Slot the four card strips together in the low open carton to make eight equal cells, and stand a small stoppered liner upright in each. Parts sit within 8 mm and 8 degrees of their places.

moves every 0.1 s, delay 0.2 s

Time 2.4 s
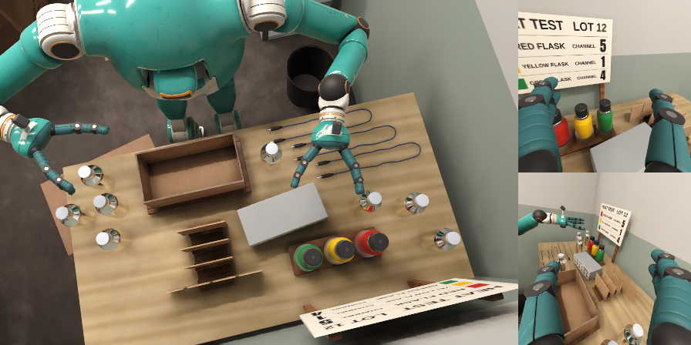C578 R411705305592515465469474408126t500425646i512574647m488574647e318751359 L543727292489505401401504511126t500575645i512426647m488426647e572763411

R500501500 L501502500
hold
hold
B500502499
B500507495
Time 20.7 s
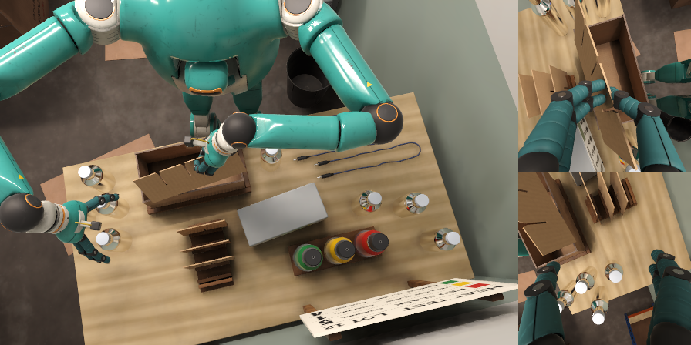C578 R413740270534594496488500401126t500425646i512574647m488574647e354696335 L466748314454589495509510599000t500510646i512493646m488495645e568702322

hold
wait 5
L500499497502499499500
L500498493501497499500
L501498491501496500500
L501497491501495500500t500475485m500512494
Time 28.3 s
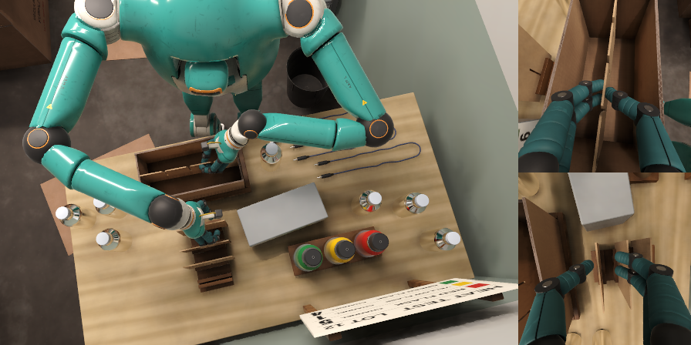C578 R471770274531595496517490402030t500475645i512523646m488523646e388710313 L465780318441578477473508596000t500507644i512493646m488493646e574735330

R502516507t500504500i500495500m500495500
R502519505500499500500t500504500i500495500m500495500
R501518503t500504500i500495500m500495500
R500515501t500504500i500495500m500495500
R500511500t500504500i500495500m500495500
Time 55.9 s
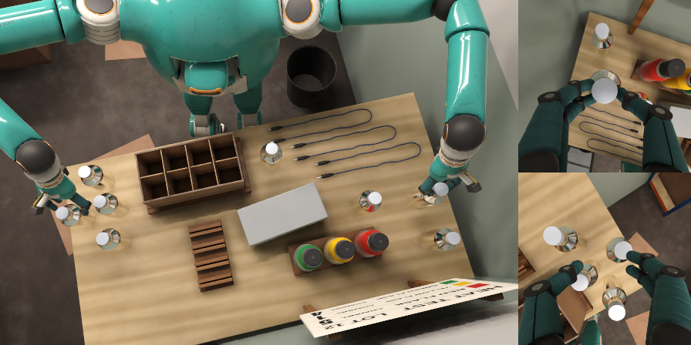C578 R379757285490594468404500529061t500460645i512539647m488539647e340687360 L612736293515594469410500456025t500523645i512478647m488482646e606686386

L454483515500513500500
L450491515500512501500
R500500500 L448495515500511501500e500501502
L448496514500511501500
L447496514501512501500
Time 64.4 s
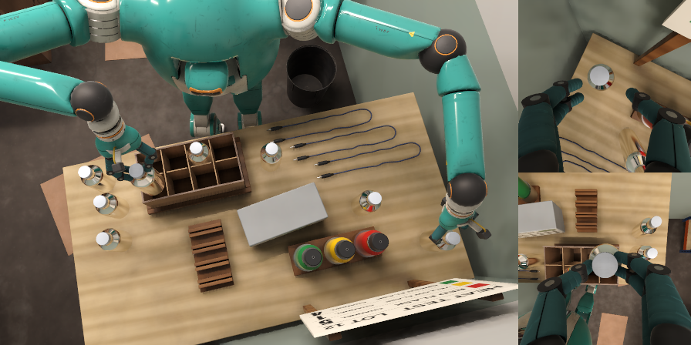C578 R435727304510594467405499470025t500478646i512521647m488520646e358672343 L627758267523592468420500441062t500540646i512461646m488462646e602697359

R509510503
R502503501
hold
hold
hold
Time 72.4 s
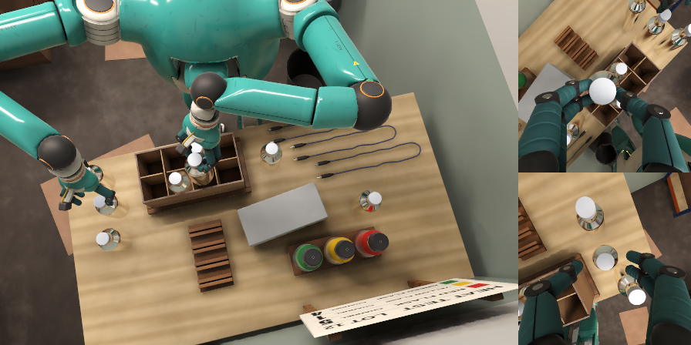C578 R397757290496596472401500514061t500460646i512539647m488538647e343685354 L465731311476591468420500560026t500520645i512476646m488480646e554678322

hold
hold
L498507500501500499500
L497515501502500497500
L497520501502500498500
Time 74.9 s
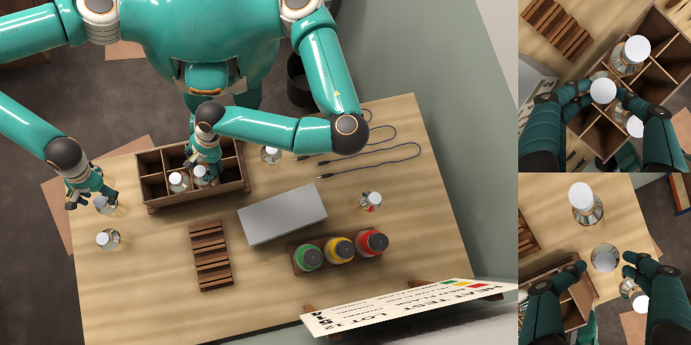C578 R397765291496596473401500514049t500466646i512532647m488533647e343688353 L464765311479593469420501560030t500523646i512474646m488478646e548698315

R500507500t500506500i500494500m500495500 L533473495500485500500t500515500i500487501m500485501
Rt500506500i500494500m500495500 L543483494500485500500i500491500e535485518
Rt500506500i500494500m500495500 L549495493501486499500e540491521
Rt500506500i500494500m500495500 L551501493501486499500m500497500
Rt500506500i500494500m500495500 L551504493501487500500
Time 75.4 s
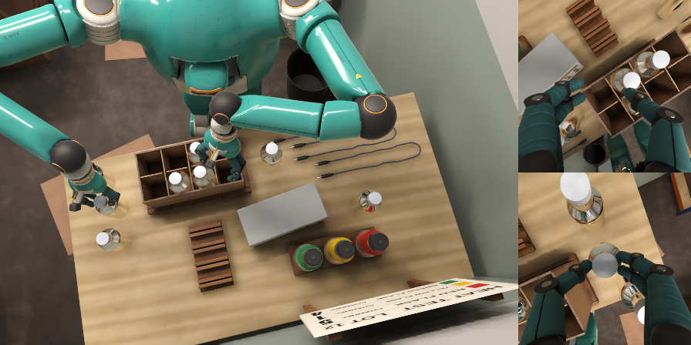C578 R397769291496596472401500514033t500474646i512524647m488526647e343689351 L480752308486593466408500538059t500538646i512462647m488463647e560689321

Rt500500499i500499499m500495500 L551503493500488500500t500501500
Rt500500499m500495500 L551502493500488499500
Rt500507498i500494498m500497499 L550502493501487499500
Rt500512497i500491498m500496498 L550503493501487499500e530497534
R500496500t500512497i500491498m500495498 L551503493500488499500
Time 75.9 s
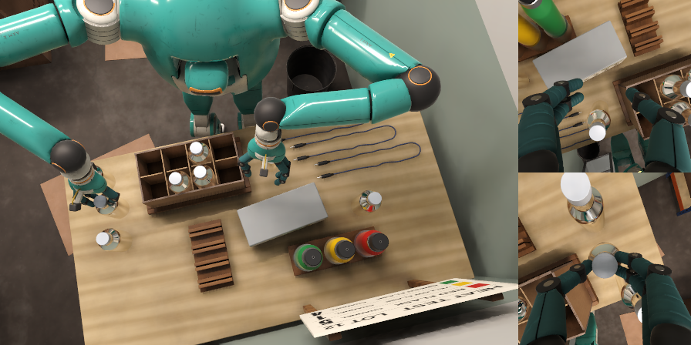C578 R397769291496596472401500514028t500476646i512522647m488520647e344689351 L509753304494593464401500514061t500540646i512461646m488461647e583689336

R500490500500499500500 L550502493500488500500
R500478500500497500500i500490497m500494498 L551502493501487500500
R500468500500496500500 L551503494501487499500
R500457500500494500500m500493498e498485511 L551503493500488499500
R503451501500492500500t500511497i500489497m500492498e500484512 L550503493500488499500
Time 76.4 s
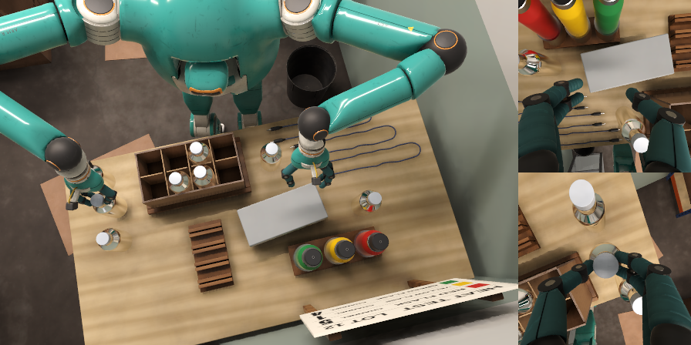C578 R397762291497596472401500511026t500478646i512522647m488521647e343688353 L537755300503594465401499490062t500540646i512461646m488461647e598689356

R512450504500491500500t500513496i500488497e502486506 L550503493500488500500
R522457509501491500500m500491497e506488498 L550504493501488500500
R533466512500491500500i500488496e511486491 L551502493501487499500
R542478515500491500500 L548503494500488499500
R547488518500491500500 L539502494500490500500
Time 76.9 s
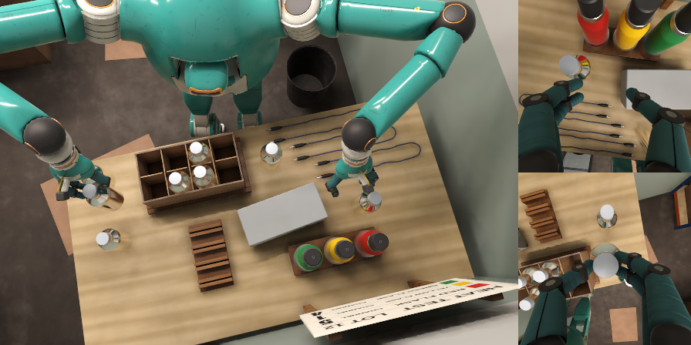C578 R404737294502596472400501495025t500478646i512522647m488521646e344680357 L565757295511594468406499467062t500540646i512461646m488461647e604689371

R547494518500492500500 L528501496500493500500
R539496514501494500500 L514500498
R528497510501496500500 L504500499500499499500
R515499506
R504500502500499499500
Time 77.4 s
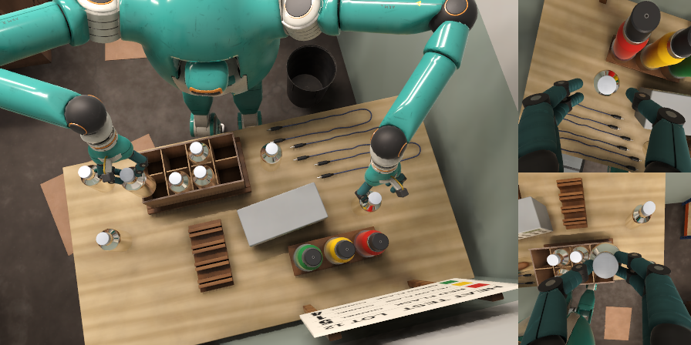C578 R427732302505596473402500481025t500478646i512521647m488521646e354675345 L581757293515594469411499455062t500540646i512461646m488461647e606689376

hold
hold
hold
R500507499
R500516499499500500500e500502498
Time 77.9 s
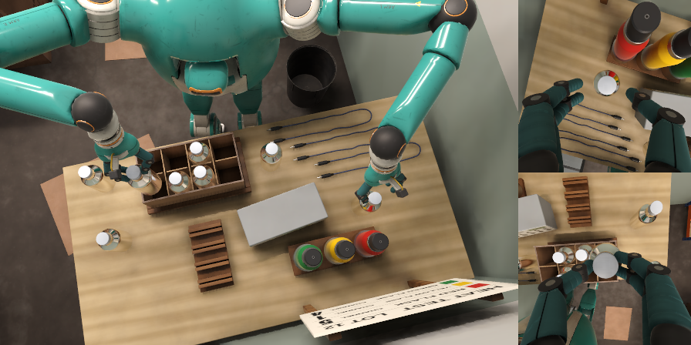C578 R429732303506596473402500480025t500478646i512521647m488521646e355674343 L581757293516594470411500455062t500540646i512461646m488461647e605689376

R500520499
R500520500
R500525500
R499532500
R500538500
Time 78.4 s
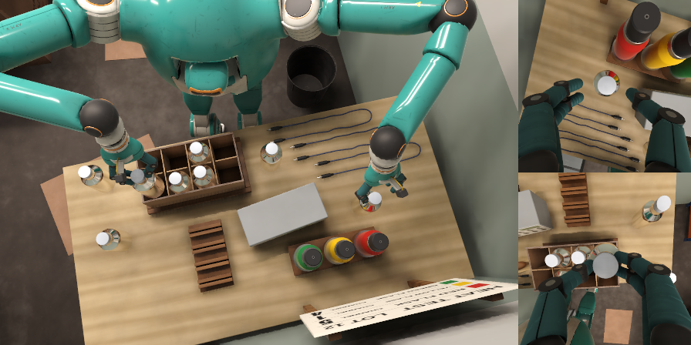C578 R429742303506596472402500480025t500478646i512521647m488521646e355676342 L581757293516594470411500455062t500540646i512461646m488461647e605689376

R500542500e503516489
R500538501e504514490
R500529501
R500520500
R500513500
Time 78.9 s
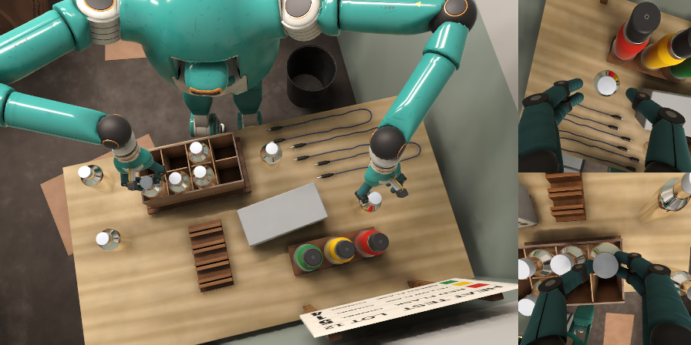C578 R429762303506596472402500480025t500478646i512521647m488521646e356684337 L581757293516594470411500455062t500540646i512461646m488461647e605689376

R500507500
hold
hold
Rt500510497i500491498m500494498 L499505498t500496500i500504500m500504500
R499500501t500503499i500497499m500498499 L498511496500501500500t500495500i500505500m500505500
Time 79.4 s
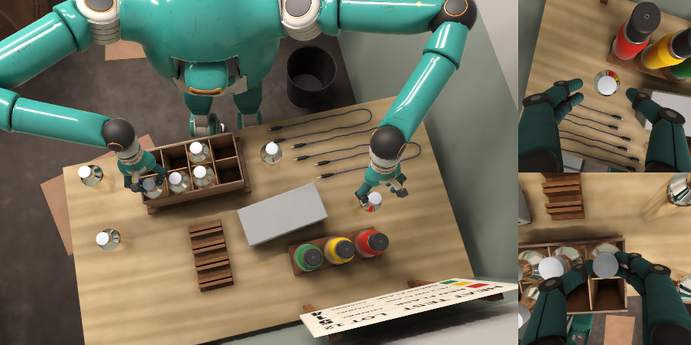C578 R429767303506596472402500480025t500478646i512521647m488520646e357688335 L581757293516594470411500455062t500540646i512461646m488461647e605689376

R499499500t500499500i500501500m500501500 L498515496t500495500i500505500m500505500
R499496500t500498500i500502500m500502500 L499516498t500495500i500505500m500505500
R497484499500502500500t500497500i500503500m500503500 L499515499t500495500i500505500m500505500
R491471498499504500500t500496500i500504500m500504500 L500513500t500495500i500505500m500505500
R478465495498506500500t500488499i500511499m500512500 L500510501t500494500i500505500m500505500
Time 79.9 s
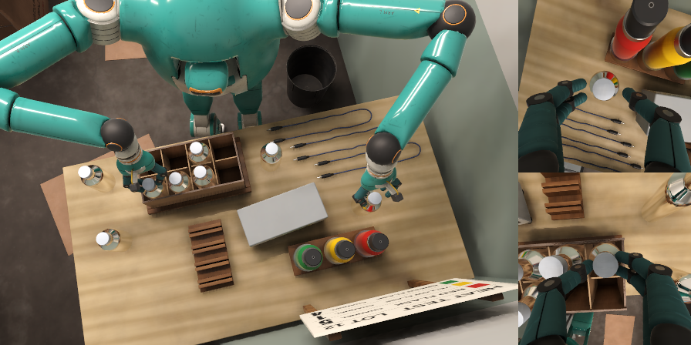C578 R429766303506596472402500480030t500476646i512524647m488522646e356687335 L580764291515594470411500455050t500534646i512467646m488467647e605691373

R467466492498508500500t500485499i500515499m500515500 L500506501t500494500i500505500m500505500
R458471489498508500500i500512499 Lt500494500i500505500m500505500
R454477488498507500500t500494500e478496538 Lt500494500i500505500m500505500
R453480488498507500500i500502500e480497537 Lt500494500i500505500m500505500
R454481488498506500500 L500500500t500494500i500505500m500505500
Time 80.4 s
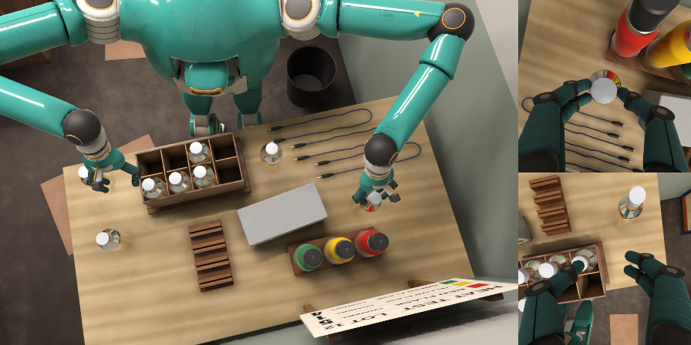C578 R413748299503595468400500493059t500461645i512538646m488537646e347682349 L580768292515594470411500455034t500525646i512474646m488474647e605692372

R462485491499505500500 Lt500499500i500499500m500505500
R472489493499504500500 Lm500505500
R485494496 Lt500500499m500506500
R495498499500501501500 Lt500494498i500504499m500502499
L500496499t500489497i500507498m500504498
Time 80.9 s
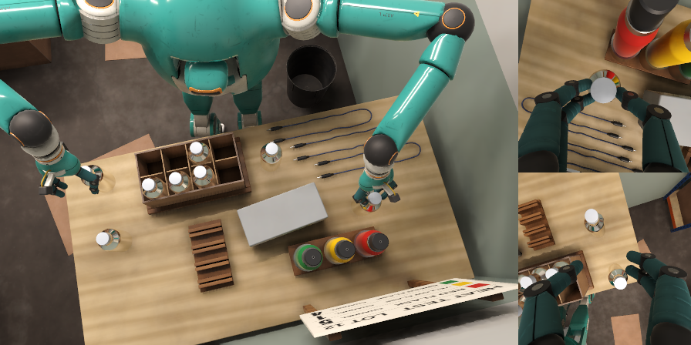C578 R392740294500594465400501502062t500460645i512539646m488539646e339682366 L580768292515594470411500455029t500523646i512475647m488480647e605692372

L500491499t500490497
L500480500500503500500t500491497i500507498m500506498
L500470500500506500500t500491497i500508498m500507498
L500459500500509500500t500490497
L498452500500511500500t500489497i500510498m500508498
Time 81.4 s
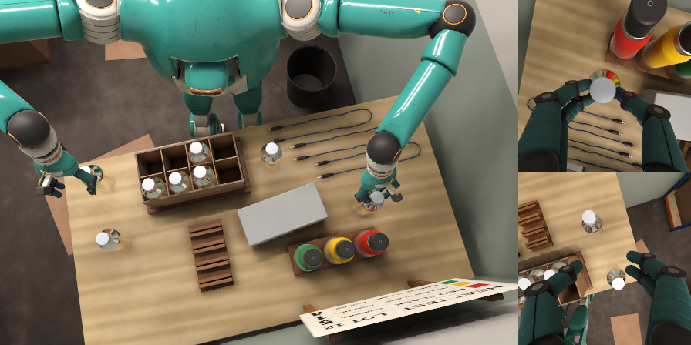C578 R392740294499594466400500503062t500460645i512539646m488539646e339682366 L580762292514594469409500458026t500521645i512475647m488480647e605691374

L490451502500512500500t500488496m500509497
L480456504501513500500i500511497
L468468506501514500500
L457480508500514500500
L452490510500512501500e495494488
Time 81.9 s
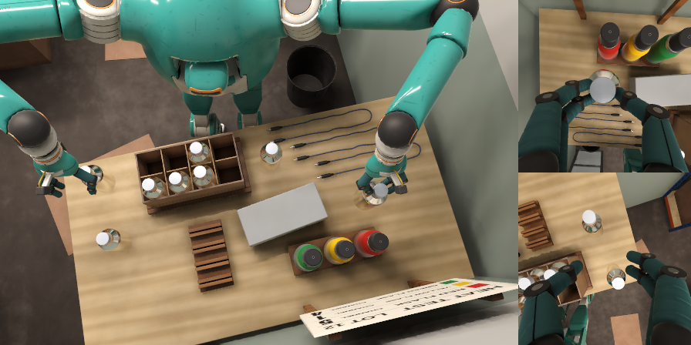C578 R392740294499594465400500503062t500460645i512539646m488539646e339682366 L571736294506594466402500483025t500520646i512476647m488481646e605686378

L451495511500511501500
L450497511500511500500
L450499511500511500500
L450499510500511501500
L450498510500511501500
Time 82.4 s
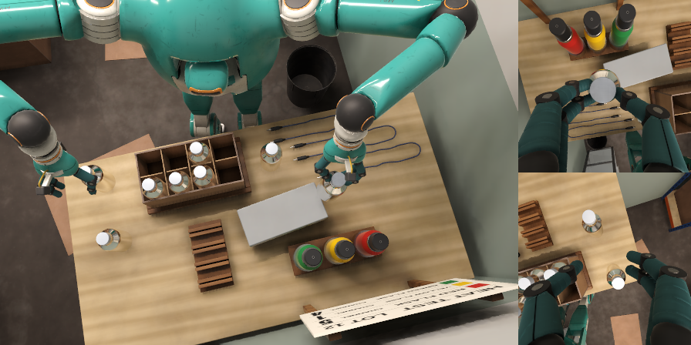C578 R392740294499594466400500503062t500460645i512539646m488539646e339682366 L547733300499594466400500503025t500520646i512476647m488481646e603684371

L450498510500511501500e484493468
L450498511500511501500e480491468
L450498511500511501500e476493466
L450499511501511501500e475495465
L450497510500511501500e470493466
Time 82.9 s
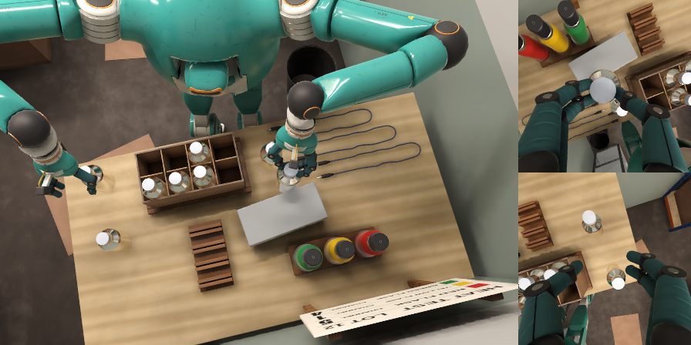C578 R392740294499594466400500503062t500460645i512539646m488539646e339682366 L519732306492594467403500524025t500520646i512476647m488481646e594681354

L450498510500511500500e467493466
L450497510500511500500e464491469
R500501500 L453499510500511501500
L462498508500509501500
L473499506500506501500
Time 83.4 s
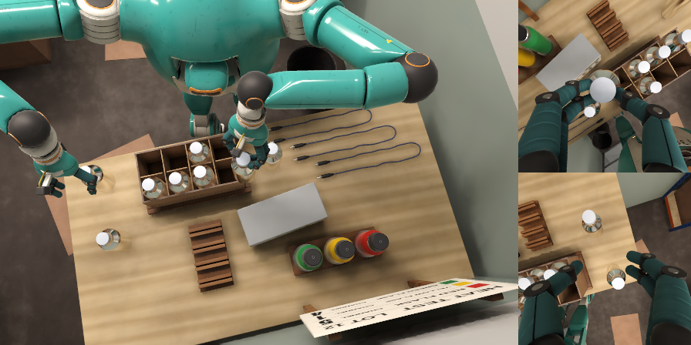C578 R392740294499594466400500503062t500460645i512539646m488539646e339682366 L491731312486594470410500544025t500520646i512476647m488481646e576677335

L486499504500503501500
hold
hold
hold
L500500500
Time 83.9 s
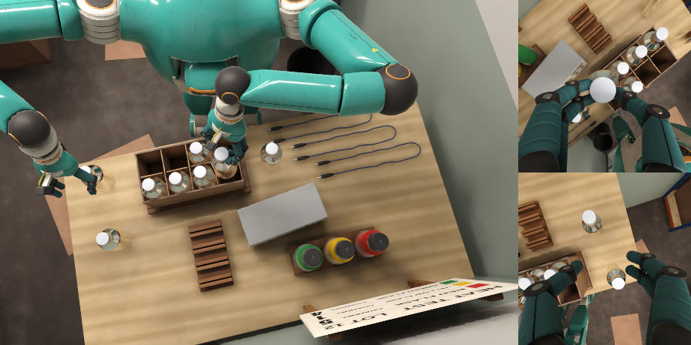C578 R392740294499594465400500503062t500460645i512539646m488539646e339682366 L481731315482594471414500550025t500520646i512476647m488481646e566676329

hold
hold
hold
L500507501500500499500
L499515502500500498500
L499520502
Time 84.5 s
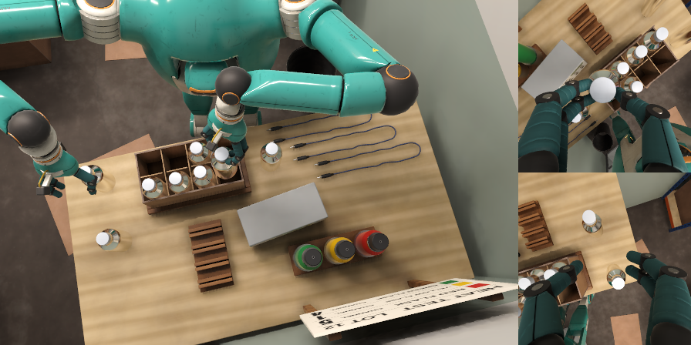C578 R392740294499594465400500503062t500460645i512539646m488539646e339682366 L481731315482594471414500550025t500520646i512476647m488481646e566676328

L499521501
L500525501e499510495
L500531501e499515493
L500537501e498521491
L499541501e497525489
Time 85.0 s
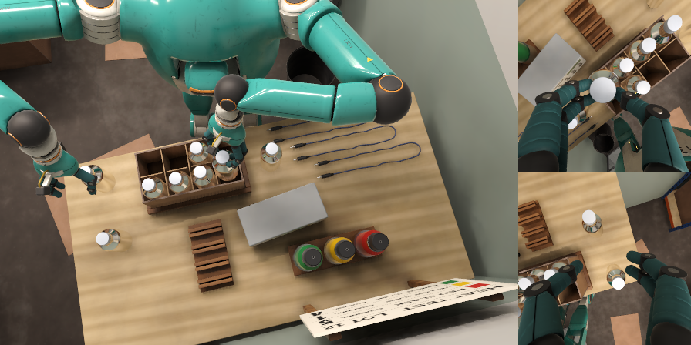C578 R392740294499594465400500503062t500460645i512539646m488539646e339682366 L481742315484594471414501550025t500520646i512476647m488481646e564681326

L500536501500500501500e497520493
L500529501e498518494
L500519500
L500514501
hold
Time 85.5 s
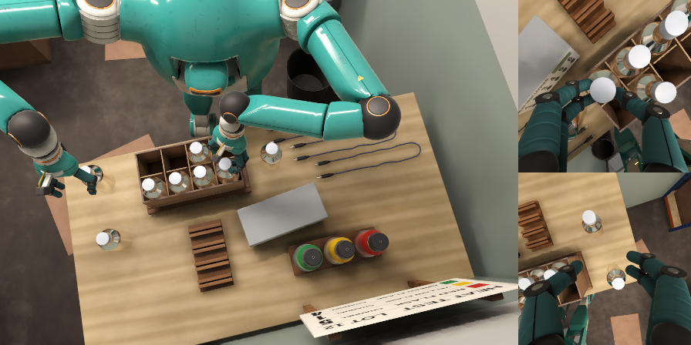C578 R392740294499594465400500503062t500460645i512539646m488539646e339682366 L481762315484594471413501550025t500520646i512476647m488481646e562692321

L500502500
L500500500
hold
R501501498 Lt500491497i500509497m500506498
R504503487 Lt500497499i500503499m500502499
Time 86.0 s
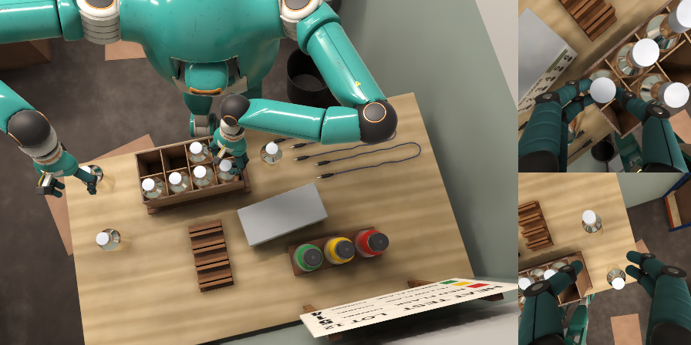C578 R392740294499594465400500503062t500460645i512539646m488539646e339682366 L481766315484594471413501550025t500520646i512476647m488481646e562695320

R507506474499500500500 L500499500t500501500i500499500m500499500
R510508463 L500498499t500502500i500498500m500498500
R512510457498500500500e518499466 L501496499t500503500i500497500m500497500
R513511454497500500500 L504486499501497500500t500504500i500496500m500496500
R513510454 L509476497501493500500t500512500i500489500m500487500
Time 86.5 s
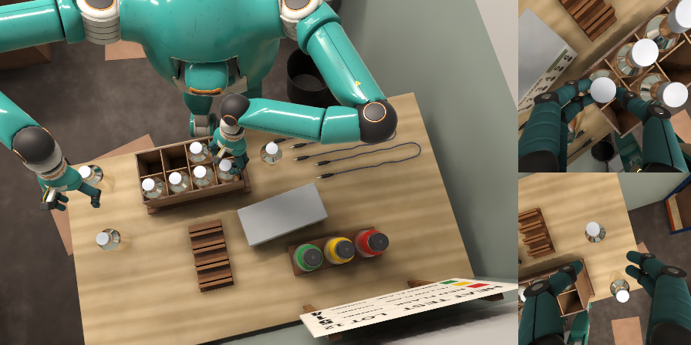C578 R395742283499594465400500503062t500460645i512539646m488539646e343683357 L481766315484594471414501550028t500522646i512474647m488480646e562695320

R513511455498500500500 L522475493502489499500t500516499i500486500m500483500
R513510454497500500500 L535477488502486499500i500490500
R513510454e527506470 L543485486502486499500i500496500
R513509456497500500500e528506472 L547493485502487499500t500502500
R510507464e523509478 L547496485502488499500
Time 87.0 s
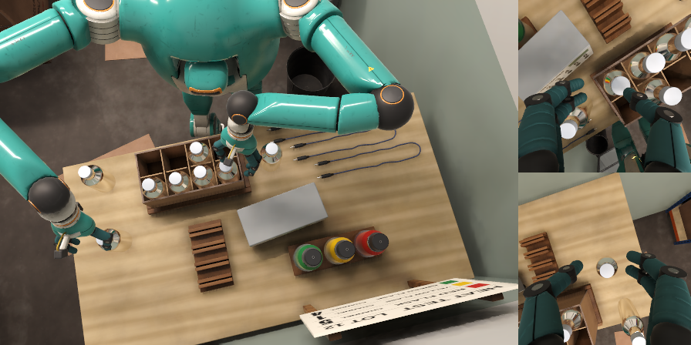C578 R402749255500592462400501503062t500460645i512539646m488539646e358686334 L493754311490595471406500534060t500539645i512461647m488463647e575687330

R506506475 L544497486502489499500
R503502486 L536498489501491499500
L527499492501493500500
L514499495
L504499499500499499500
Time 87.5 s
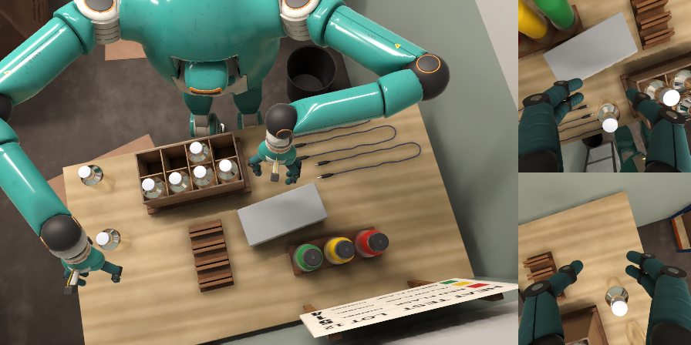C578 R406752241500592460400501503062t500460645i512539646m488539646e366689326 L514752304496596472401500515062t500540645i512461647m488461646e588687342

hold
hold
B499500500
B491498500
B476496499
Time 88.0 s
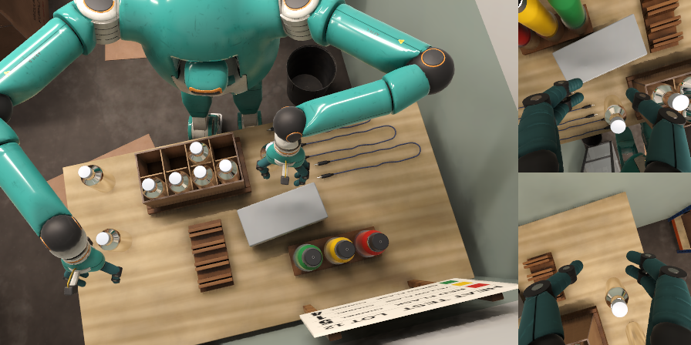C578 R406752241500591460400501503062t500460645i512539646m488539646e366689327 L518751303497596473401500512062t500540645i512461647m488461646e590687344

B461493498
B453492498
R499497504499500500500 B455492498
B464494498
B479496499
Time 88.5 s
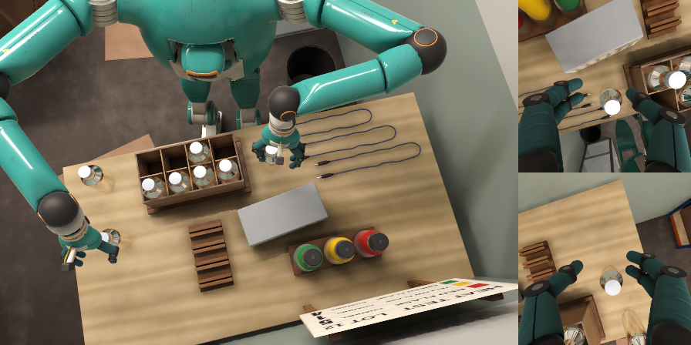C578 R402752256499591459400501503062t500460645i512539646m488539646e363689342 L514751318497596473401500512062t500540645i512461647m488461646e586687358

hold
hold
hold
hold
hold
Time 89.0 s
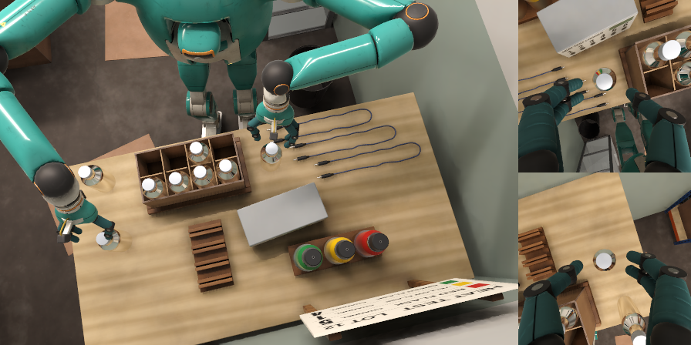C578 R400752266499591459400501503062t500460645i512539646m488539646e361689353 L512752328497596473401500513062t500540645i512461647m488461646e584687368

hold
hold
hold
hold
hold
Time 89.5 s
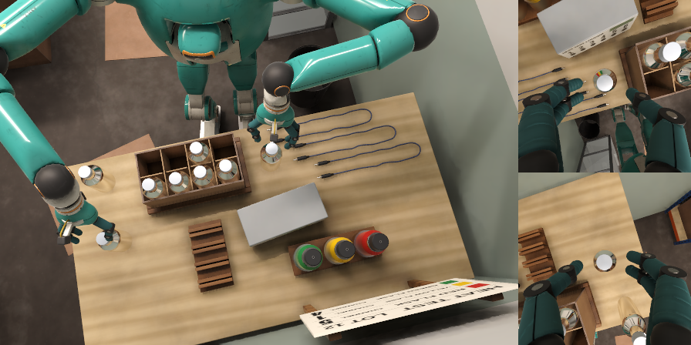C578 R400752266499591459400501503062t500460645i512539646m488539646e361689352 L512751328497596473401500513062t500540645i512461647m488461646e584687368

R501508501t500505500i500495500m500495500
R502518501500499500500
R502525501t500505500i500495500m500495500
R501527500500499500500t500505500i500495500m500495500
R500526500t500505500i500495500m500495500
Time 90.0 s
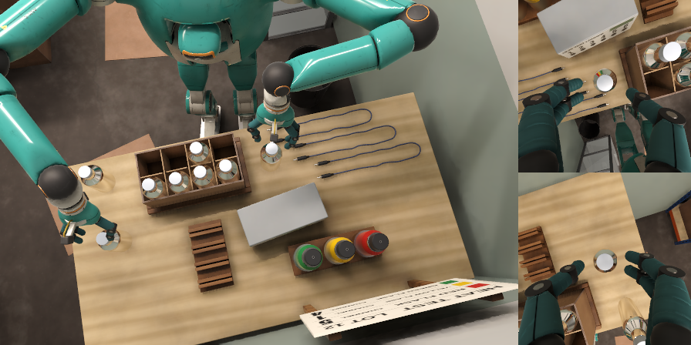C578 R400756267499591459400500503055t500463646i512536647m488536646e361691352 L512751328497596473401500513062t500540645i512461647m488461646e584687368

R500522500t500505500i500495500m500495500
R500516500t500505500i500495500m500495500
R500510500t500505500i500495500m500495500
R500504501t500505500i500495500m500495500
Rt500505500i500495500m500495500
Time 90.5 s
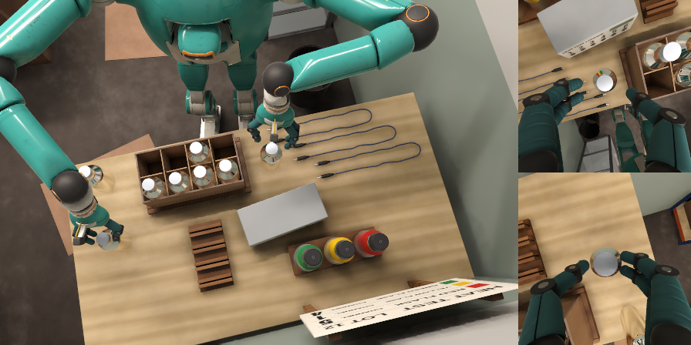C578 R401768267500591459400500502042t500470646i512529647m488529646e361697350 L512751328497596473401500513062t500540645i512461647m488461646e584687368

Rt500505500i500495500m500495500
Rt500505500i500495500m500496500
Rt500505500i500498500m500496500
Rt500500499i500500499m500495500
Rt500503499i500497499m500499500
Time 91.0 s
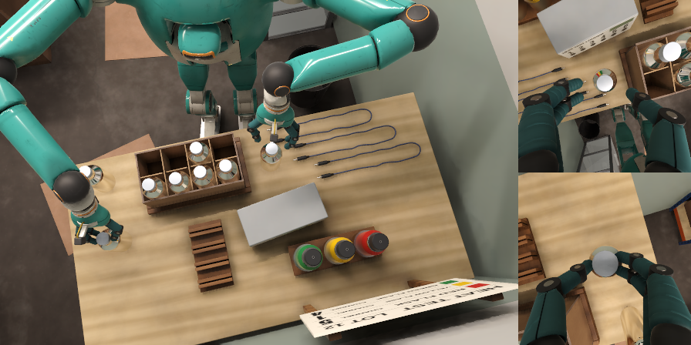C578 R401769267500591459400500502028t500477646i512523647m488522646e361697351 L512751328497596473401500513062t500540645i512461647m488461646e584687368

Rt500508497i500493498m500496498
R500496499t500511497i500492498m500495498
R499491500
R496480503500499500500t500509497
R492469506500497500500
R489459508500495500500i500492498m500494498
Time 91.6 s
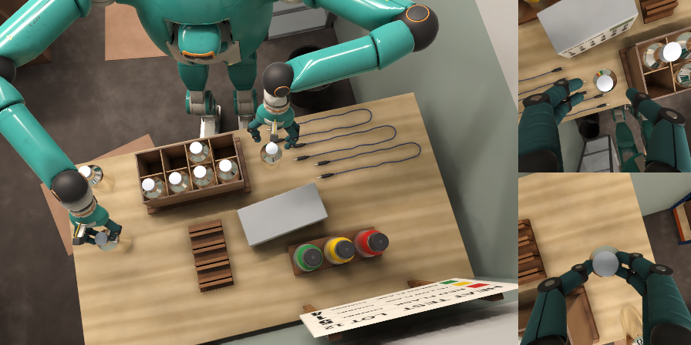C578 R400767267500591460400500502026t500478645i512523646m488521646e361697351 L512752328497596473401500513062t500540645i512461647m488461646e584687368

R487453511500495500500t500510497i500491498m500493498
R490452518500494500500t500511497i500490498m500492498e485477520
R495456526500494500500t500512496i500490497e484478523
R502466535501494500500e483484524
R510475542501493500500m500492497e483487525
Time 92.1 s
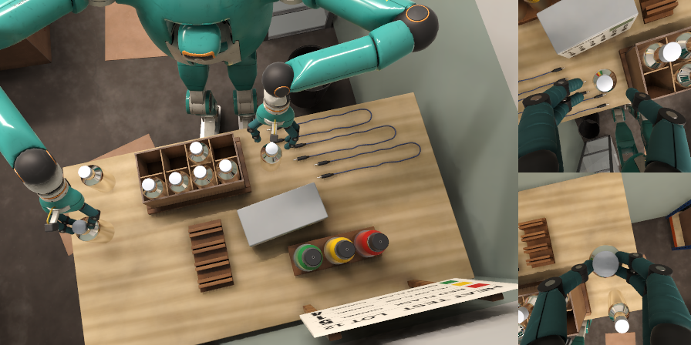C578 R395743274504591459400500492026t500479645i512523647m488521646e353687359 L512752328497596473401500513062t500540645i512461647m488461646e584687368

R515487547501494500500
R519492548500495500500
R521496548500495500500
R522496548501494500500
R527497545501494500500
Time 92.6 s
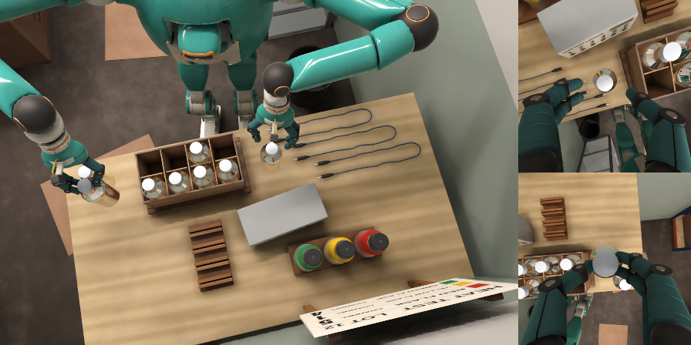C578 R402733299508591459402500481025t500479645i512522647m488520646e344680373 L512751328497596473401500513062t500540645i512461647m488461646e584687368

R533497540501494499500e504492501
R540498532501494499500e512489489
R546498525501494500500e521488478
R550501517501494500500e528490471
R550499510500495500500e533489470
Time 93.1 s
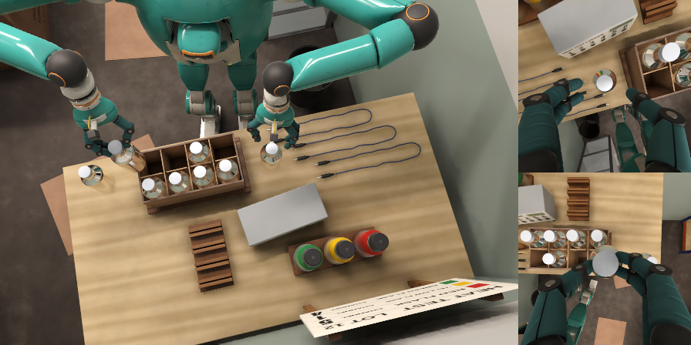C578 R421732320512591461405500470025t500479645i512522647m488520646e344676376 L512751328497596473401500513062t500540645i512461647m488461646e584686368

R541499507500496500500
R530499505500497499500
R515500502500498499500
R504499500
hold
